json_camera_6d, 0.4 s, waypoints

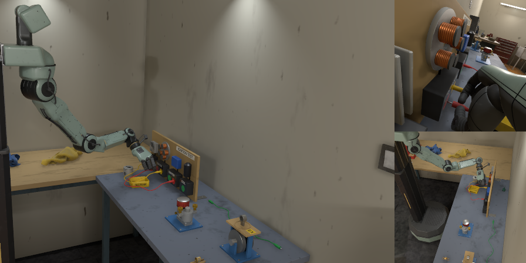R -263 231 2217, 34 90 28, 49 8 -87, 0, tips 22 42 129, 25 67 131, 8 54 76, -13 52 67. Base. Camera 830, 7 -97 -24
{"arm": {"position": [-0.263, 0.231, 2.217], "rotation": [0.806, -0.428, 0.409, 0.486, 0.084, -0.870], "gripper": 0.000, "thumb": [0.022, 0.042, 0.129], "index": [0.025, 0.067, 0.131], "middle": [0.008, 0.054, 0.076], "ring": [-0.013, 0.052, 0.067]}, "base": [0.000, 0.000, 0.000]}

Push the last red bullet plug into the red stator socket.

{"arm": {"position": [-0.259, 0.230, 2.220], "rotation": [0.805, -0.432, 0.407, 0.486, 0.086, -0.869], "gripper": 0.000, "thumb": [0.024, 0.056, 0.122], "index": [0.028, 0.053, 0.122], "middle": [0.008, 0.054, 0.076], "ring": [-0.013, 0.052, 0.068]}, "base": [0.000, 0.000, 0.000]}
